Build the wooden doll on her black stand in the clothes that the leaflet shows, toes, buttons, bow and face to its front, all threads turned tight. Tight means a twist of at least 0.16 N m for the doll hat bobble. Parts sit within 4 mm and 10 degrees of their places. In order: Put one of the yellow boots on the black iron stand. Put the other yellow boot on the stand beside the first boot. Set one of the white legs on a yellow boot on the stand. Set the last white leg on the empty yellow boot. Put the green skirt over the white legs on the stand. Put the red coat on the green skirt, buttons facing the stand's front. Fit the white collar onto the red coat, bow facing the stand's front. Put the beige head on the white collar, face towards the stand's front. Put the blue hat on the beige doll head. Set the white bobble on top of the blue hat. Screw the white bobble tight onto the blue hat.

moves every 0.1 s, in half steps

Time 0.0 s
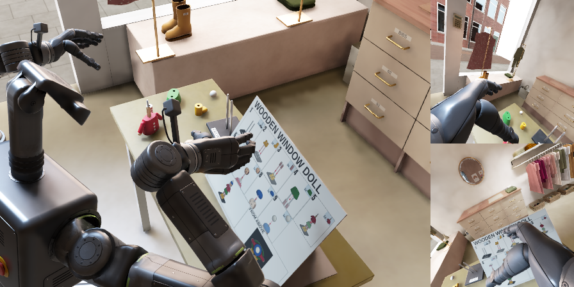C544 R507657419506549587600502491096t515488623i521606624m504606625r487607622l472604602e521674329 L419664513583552520511520403096t515512623i521394624m504394625r487393622l472396602e322687506

R499498498 L499498498
B500502498
B501508491
B502517482
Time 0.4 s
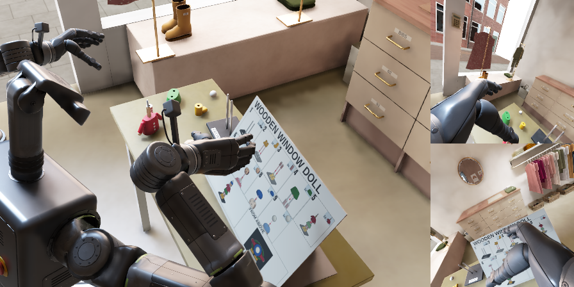C544 R507657418508548587599503490096t515488623i521606624m504606625r487607622l472604602e520674328 L421664514583552519510520402096t515512623i521394624m504394625r487393622l472396602e322687507

B503527472
B503536463
B504544455
B506551447
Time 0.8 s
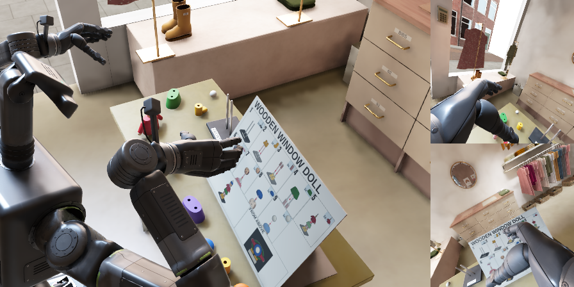C544 R500657417515549586598503481096t515488623i521606624m504606625r487607622l472604602e505674326 L423664520584552511501520402096t515512623i521394624m504394625r487393622l472396602e325687523

B507557441
B508561435
B509566430
B510570427
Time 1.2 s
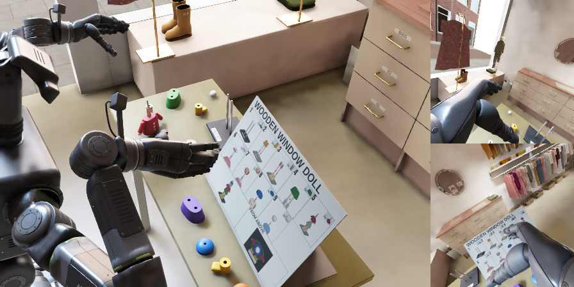C544 R487657415533548581592503461096t515488623i521606624m504606625r487607622l472604602e477674325 L433664532585552494481520404096t515512623i521394624m504394625r487393622l472396602e336687551

B511573424
B511574423
B511574422
B510573423
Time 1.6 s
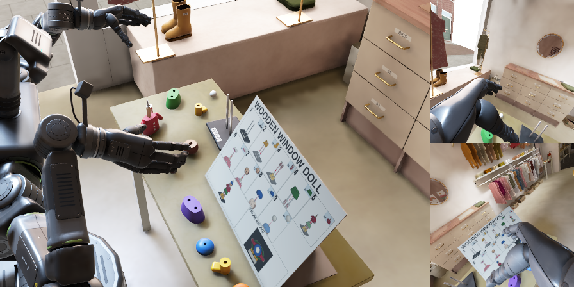C544 R473657418550549572581502442096t515488623i521606624m504606625r487607622l472604602e444674331 L446664543582552475460520410096t515512623i521394624m504394625r487393622l472396602e356687582

B510571425
B509569428
B508563434
B508559438
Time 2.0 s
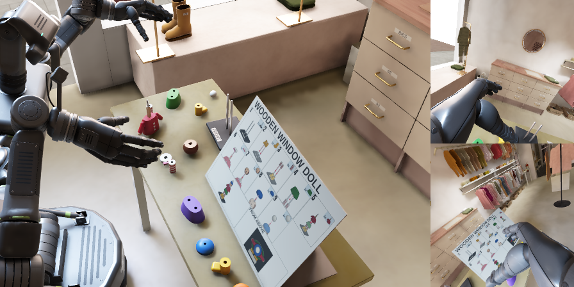C544 R462657421562549562570502428096t515488623i521606624m504606625r487607622l472604602e414674343 L458664549576552461445520419096t515512623i521394624m504394625r487393622l472396602e380687607

B507553444
B506547451
B504539460
B503530468
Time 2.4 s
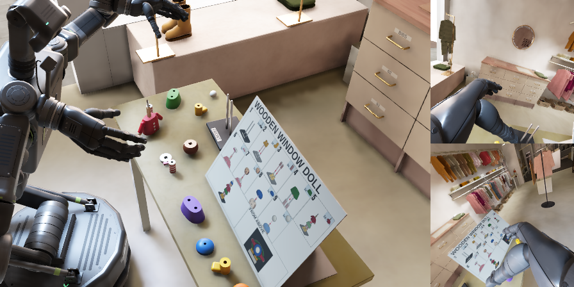C544 R454657426571549551558502418096t515488623i521606624m504606625r487607622l472604602e396674354 L470664553569552450433519428096t515512623i521394624m504394625r487393622l472396602e399687621

B502522477
B501512487
hold
hold
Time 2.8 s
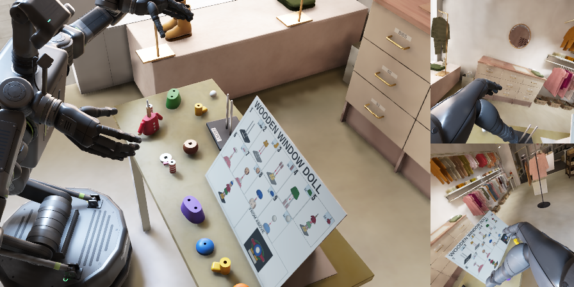C544 R452657426572549549555502417096t515488623i521606624m504606625r487607622l472604602e390674358 L472664553567552447430520431096t515512623i521394624m504394625r487393622l472396602e406687625

hold
hold
hold
hold
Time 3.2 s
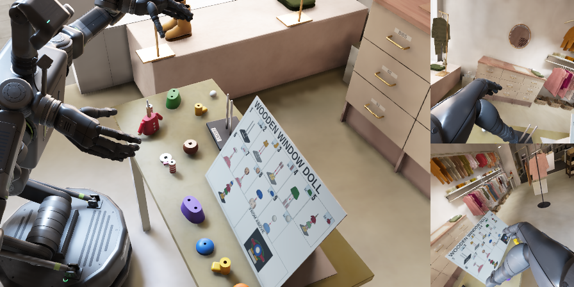C544 R452657426572549549555502417096t515488623i521606624m504606625r487607622l472604602e390674358 L472664553567552447431520431096t515512623i521394624m504394625r487393622l472396602e405687625

Li499500500m500513500r500505501
Li496500500m500539491r500528499l501515506
Li495500500m501556468r501560478l505546502
Li495500500m502546454r502559452l507563478
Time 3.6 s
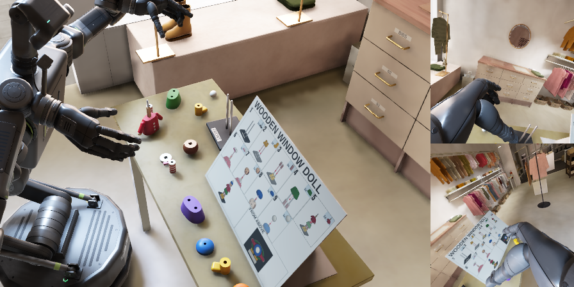C544 R452657426572549549555502417096t515488623i521606624m504606625r487607622l472604602e390674358 L472664553567552447431520431083t515512623i518394624m504433615r486425619l473415609e405687625

Lm502523460r504534447l506547454
Lr502508466l504519457
Ll500500479
Ll500499493
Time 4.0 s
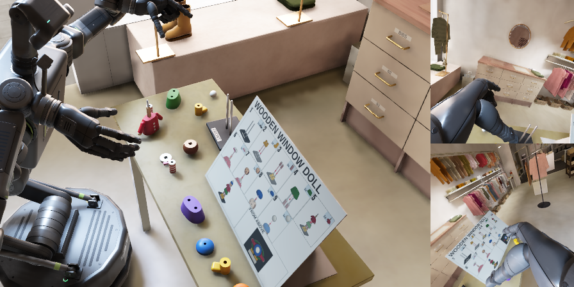C544 R452657426572549549555502417096t515488623i521606624m504606625r487607622l472604602e390674358 L472664553567552447431520431072t515512623i515395624m506456575r490460567l478461562e406687625

Lt500499501i500506502m500500499r500500499
L500508500501506502500t500493502i500513502
L504522500501514502500t500488501i500516501
L505538506503524505500t500486501i500512500
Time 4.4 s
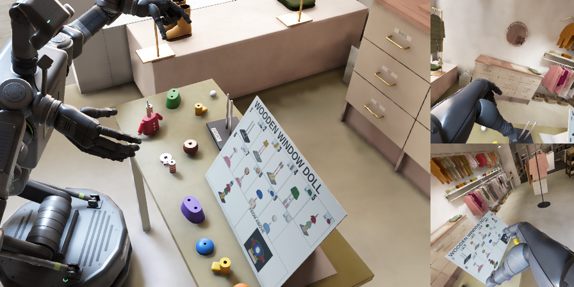C544 R452657426572549549555503417096t515488623i521606624m504606625r487607622l472604602e390674358 L473667553563553444426519435057t515505625i515410626m506456574r490460566l478461560e402688626

L500546513504532507500i500509499
L492546520505538506500i500511500
L484542522505540506500t500497498i500510500
L481538524505540506500t500492499i500505500
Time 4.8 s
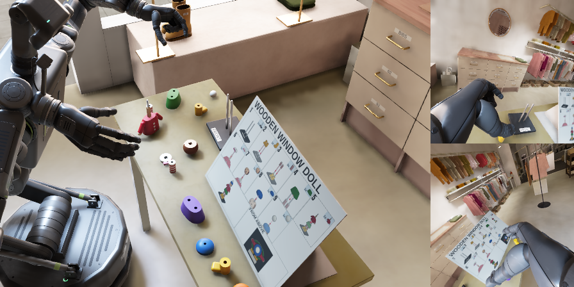C544 R452657426572549549555502417096t515488623i521606624m504606625r487607622l472604602e390674358 L471676556547558433413517454042t515496625i515421625m506456574r490460566l478461560e376680630

L482534521505540506500t500489500i500503500
L485534515505538506500t500498500i500503500
L491536509507538505500t500488500i501515498m500500498r500500498l501500498
L496538500508540503500t500498500i500501500m500501500r499500500l501500500
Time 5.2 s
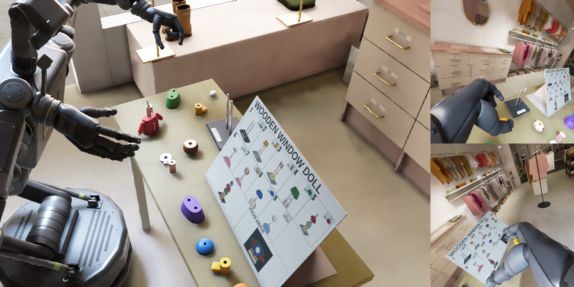C544 R452657426572549549555502417096t515488623i521606624m504606625r487607622l472604602e390674358 L467685559522563426403514483026t515485624i515430625m506456573r490460565l479461559e366675629

L499538494508540503500t500496500i500497500r500500501
L503536489509540504500m500500501r500500501l500500501
L509534486511540503500t500499500
L512534485510540502500
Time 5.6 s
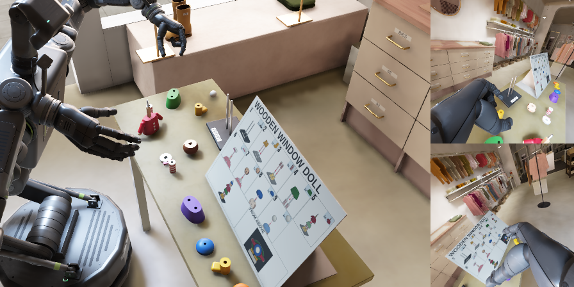C544 R452657426572549549555502417096t515488623i521606624m504606625r487607622l472604602e390674358 L468692556500568427401512511028t515483624i515424625m506457574r490460566l479461560e374680630

L516532483510540502500
L518530484510540502500
L521528484509540500500
L521528484509538500500
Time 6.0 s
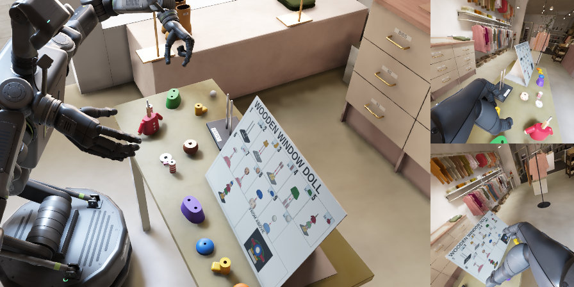C544 R452657426572549549555502417096t515488623i521606624m504606625r487607622l472604602e390674358 L471698554482572433407510536028t515483624i515424625m506457574r490460566l479461560e390689629

L523526483511538499500
L523524483510538497500e578530473
L526524484510538497500e580524467
L526522484510538497500e578520464
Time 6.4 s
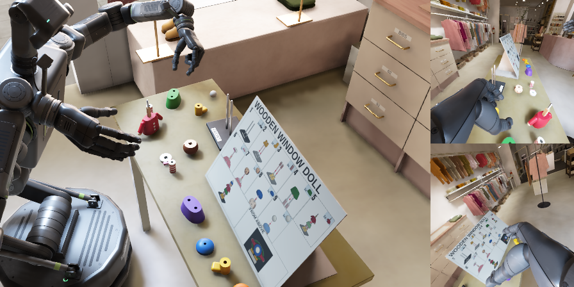C544 R452657426572549549555502417096t515488623i521606624m504606625r487607622l472604602e390674358 L476705551464576446422508563028t515483624i515424625m506457574r490460566l479461560e406695624

L527524483510538497500
L529522482507540496500
L530522484507538496500
L528524485508538494500
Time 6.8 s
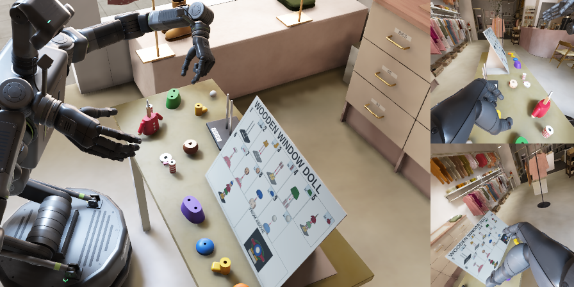C544 R453657426572549549555502417096t515488623i521606624m504606625r487607622l472604602e390674358 L482710548453580462443505582028t515483624i515424625m506457574r490460566l479461560e422699614

L528524485508538494500
L529524482508538494500
L532526483508538494500
L532528483507540492500
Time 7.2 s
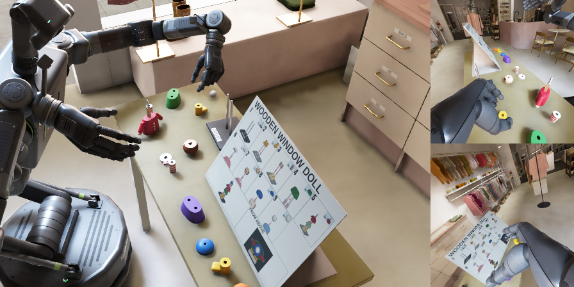C544 R452657426572549549555502417096t515488623i521606624m504606625r487607622l472604602e390674358 L488716546449583480467503594028t515483624i515424625m506457574r490460566l479461560e435699602

L532532483505540493500
L532534483504538491500
L530538484504536491500
L519536488505530493500
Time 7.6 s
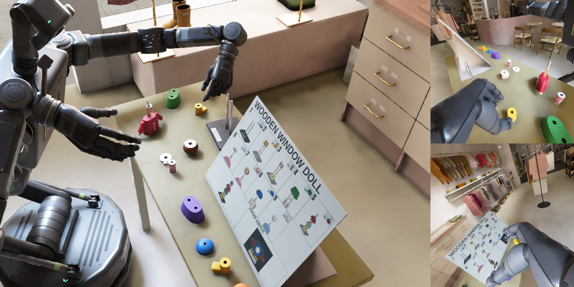C544 R452657426572549549555502417096t515488623i521606624m504606625r487607622l472604602e390674358 L495724543450586496493501600028t515483624i515424625m506457574r490460566l479461560e446698588

L507530492503522494500
L498516496501512497500
L497506499
hold
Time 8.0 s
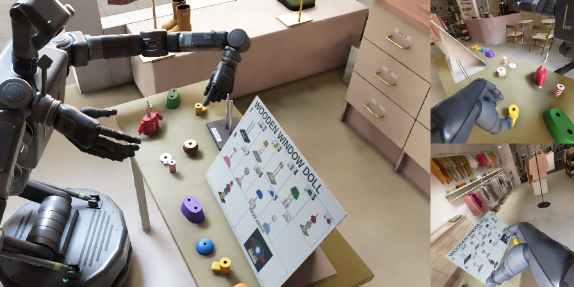C544 R452657426572549549555502417096t515488623i521606624m504606625r487607622l472604602e390674358 L495727542451587500501500600028t515483624i515424625m506457574r490460566l479461560e448698583

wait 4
L496496502
hold
hold
hold
L488512499501502497500t500496500i500504500
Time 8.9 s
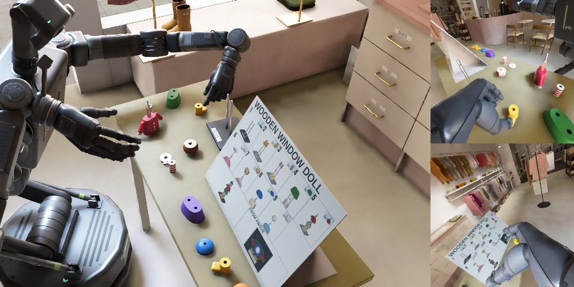C544 R452657426572549549555503417096t515488623i521606624m504606625r487607622l472604602e390674358 L495727542451587500501500600028t515483624i515424625m506457574r490460566l479461560e448698583

L478526498t501490499i501508499m500500499r500500499l500500499e486516521
L474538498t500498500i500501500m499500500r500499500e483522527
L475538500t500493499i500506499m500500499r500500499
L479534499t499502501i499498501m500500501r500500501
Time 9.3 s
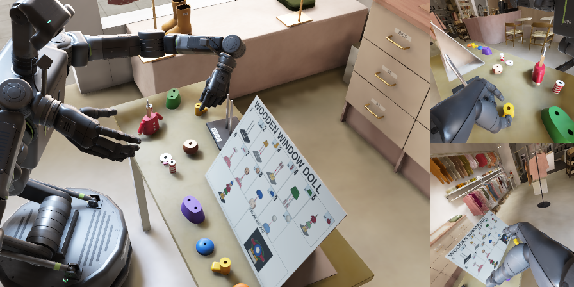C544 R452657426572549549555503417096t515488623i521606624m504606625r487607622l472604602e390674358 L491734542452588501502500600020t516477624i516428625m506457574r490459566l478461559e445702588

L485522501t499501500
L489510501m500500501l500500501
hold
Lt500501500
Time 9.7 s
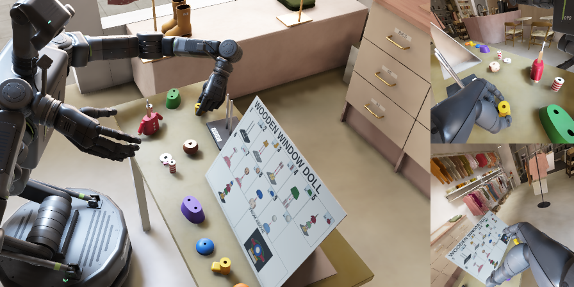C544 R452657426572549549555502417096t515488623i521606624m504606625r487607622l472604602e390674358 L489737542452588501502500600021t515478624i515427626m506457574r490460566l478461560e443704590

hold
hold
Lt500495500i500506500
hold
Lt500495500i500506500
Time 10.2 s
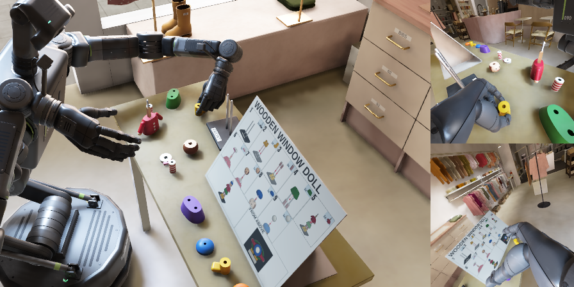C544 R452657426572549549555502417096t515488623i521606624m504606625r487607622l472604602e390674358 L489737542452588501502500600017t515476624i515431626m506457574r490460566l478461560e443704590

Lt500496500i500507500
Lt500496500i500506500
Lt501500500i500503499
Lt501495499i501505498m500500499r500500499l501500499
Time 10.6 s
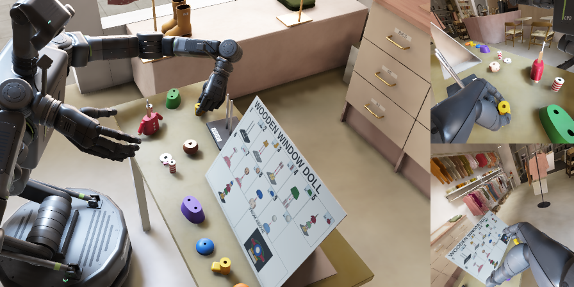C544 R452657426572549549555502417096t515488623i521606624m504606625r487607622l472604602e390674358 L489737542452588501502500600013t515474625i515435626m506457574r490460566l478461560e443704590

Lt501490497i502509497m500500497r500500497l501500497
L498492501i501508498
L498478501i501508498m500500497r500500497l501500497
L500464500500494500500i501509498m500500497r500500497l501499497
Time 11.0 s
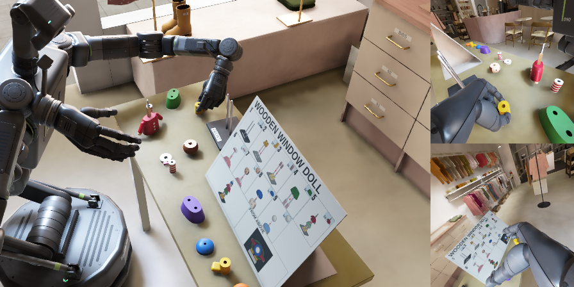C544 R452657426572549549555503417096t515488623i521606624m504606625r487607622l472604602e391674358 L489736542452588501502500600011t515473624i515436625m506457571r490460564l479461557e444704590

L500458500500480500500m500500497r500500497
L500458500500470500500m500500497r500500497l500500498
L502456499500462500500m500500497r500500497l500500498
L504458495498460501500
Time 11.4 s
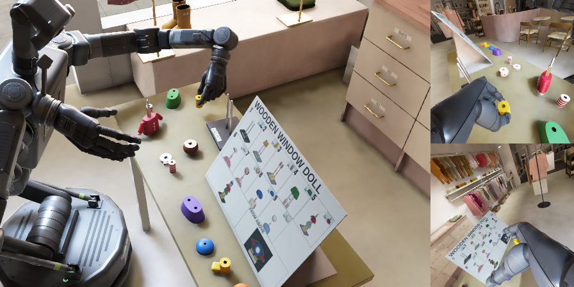C544 R452657426572549549555502417096t515488623i521606624m504606625r487607622l472604602e390674358 L490726541453588491480499598012t515473624i516436626m506456567r490460559l479460554e441702595

L507462496497460499500m500500497r500499497l500499498
L509466495500462500500
L510466497500460500500m500500497e479486529
L512468496500460500500
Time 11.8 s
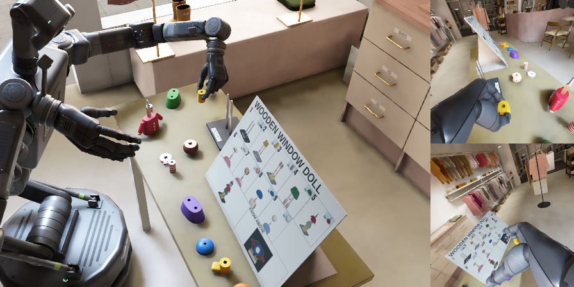C544 R452657426572549549555502417096t515488623i521606624m504606625r487607622l472604602e390674358 L492721540456588479457500590012t515473624i516436626m507456565r490459557l479460552e436700601

L511470499500460500500m500499498r499499499l500499499
L512472498500460500500
L512470498499460498500
L512472498499460498500r500498499
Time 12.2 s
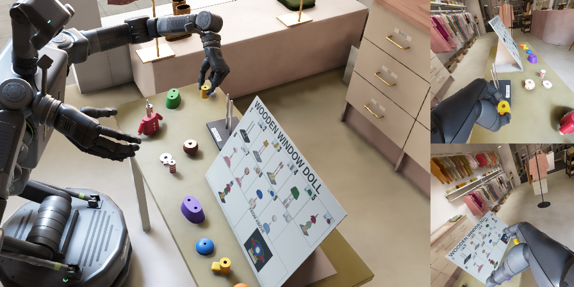C544 R452657426572549549555502417096t515488623i521606624m504606625r487607622l472604602e390674358 L495714539465588467431500572012t515473624i516436626m507455563r490458556l478459551e432698606

L512474498500460500500
L512474496500460500500
L508474494500462500500
L507474492499460498500
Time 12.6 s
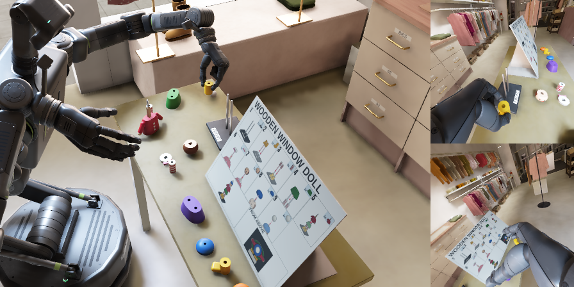C544 R452657426572549549555502417096t515488623i521606624m504606625r487607622l472604602e390674358 L498710537475588459414500551012t515473624i516436626m507455563r490457556l478459551e428696610

L508474494500460500500e489480513
L508474494500460500500e491478509
L507474492500460500500e497480504
L506474490500460500500e499484503
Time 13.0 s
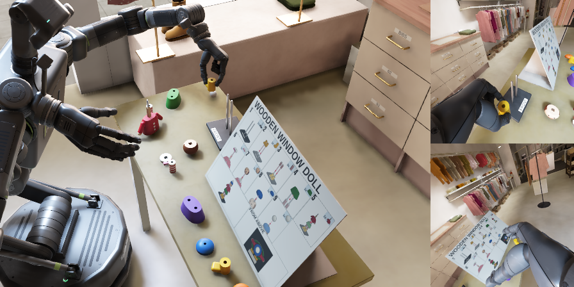C544 R452657426572549549555502417096t515488623i521606624m504606625r487607622l472604602e390674358 L501705536488588453403500524012t515473624i515436626m507455563r490457556l478459551e426692612

L506476490500460500500
L508476489500460500500
L507474487500460500500
L504474487500460500500
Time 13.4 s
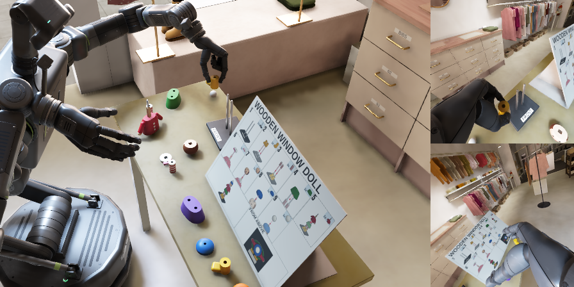C544 R452657426572549549555502417096t515488623i521606624m504606625r487607622l472604602e390674358 L503701534500588452400500500012t515473624i515436626m507455563r490457556l478459551e428689611

L504474487500462500500
L504476487500462500500
L507476487500460500500
L506474486500460500500
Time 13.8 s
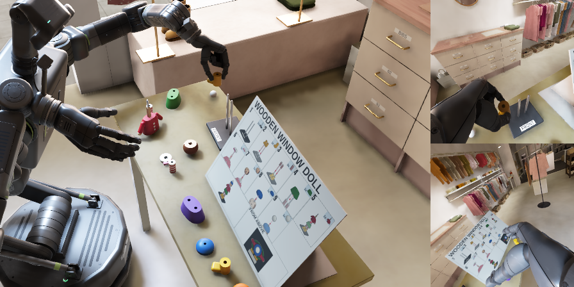C544 R452657426572549549555502417096t515488623i521606624m504606625r487607622l472604602e390674358 L505696531515588454405500469012t515473624i515436626m507455563r490457556l478459551e433686607

L506474486500460500500e532472465
L506474486500460500500
L508474485500460500500
L509474482500460500500
